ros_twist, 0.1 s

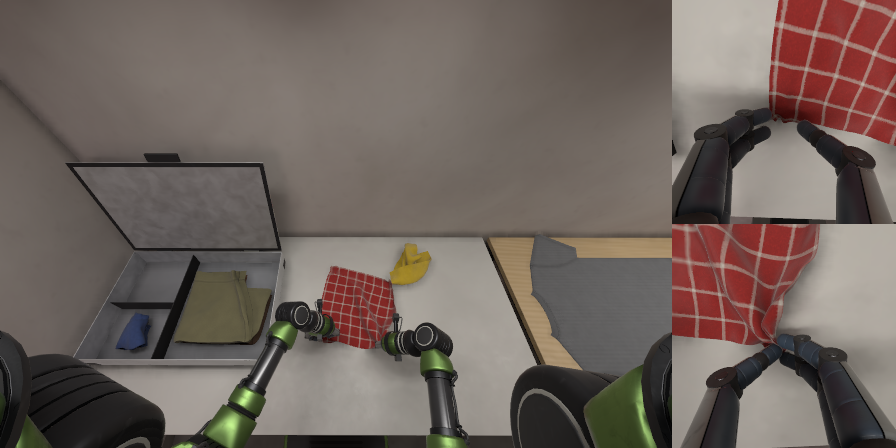R 308 -178 62, 17 0 -98, 0 -100 0, 0, tips 0 -11 145, 12 1 146, -12 1 146. L 344 48 50, 3 0 -100, -2 -100 0, 28, tips 0 23 145, 12 -22 147, -12 -22 147. Base. Head 0 52. Camera 107 0 979, 62 0 -79, 0 -100 0

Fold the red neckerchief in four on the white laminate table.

right_twist: {linear: {x: -0.003, y: -0.001, z: -0.004}, angular: {x: 0.00, y: 0.00, z: 0.00}}
right_gripper: {position: 0.000}
right_thumb: {thumb_x: 0.000, thumb_y: 0.000, thumb_z: 0.000}
right_index: {index_x: 0.000, index_y: 0.000, index_z: 0.000}
right_middle: {middle_x: 0.000, middle_y: 0.000, middle_z: 0.000}
left_twist: {linear: {x: 0.004, y: -0.005, z: -0.021}, angular: {x: 0.00, y: 0.05, z: -0.03}}
left_gripper: {position: 0.028}
left_thumb: {thumb_x: 0.000, thumb_y: 0.000, thumb_z: 0.000}
left_index: {index_x: 0.000, index_y: 0.000, index_z: 0.000}
left_middle: {middle_x: 0.000, middle_y: 0.000, middle_z: 0.000}
cmd_vel: {linear: {x: 0.000, y: 0.000}, angular: {z: 0.00}}
head: {pan: 0.00, tilt: 0.00}
